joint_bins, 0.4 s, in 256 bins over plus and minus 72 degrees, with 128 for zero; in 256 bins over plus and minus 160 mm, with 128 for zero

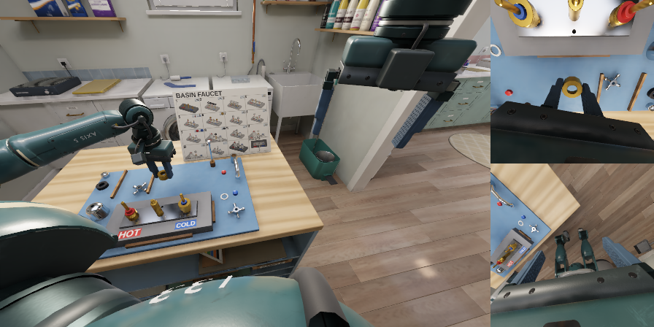R joints 128 25 -94 95 -55 99 -108, 388 -66 358, 0 0 -100, 0 -100 0, 110. L joints 50 80 -48 111 -96 95 44, 384 411 111, 0 1 -100, -28 96 1, 35. Torso joints 416. Base. Camera 109 28 492, 71 25 -66, 33 -94 0

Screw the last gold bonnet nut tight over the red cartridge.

128 128 128 128 128 128 128 255 124 147 130 142 139 121 195 58 128 128 128 128
